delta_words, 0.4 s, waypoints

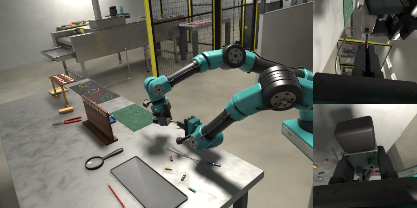R -18 584 1045, 22 97 -11, 49 -1 87, 44. L 56 590 1021, -61 0 79, 4 -100 2, 4. Camera 673, -5 42 91, 99 11 0

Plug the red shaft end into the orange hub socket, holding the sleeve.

R up 1 close 10 L left 3 away 2 tipnear 1 tipleft 1 close 4
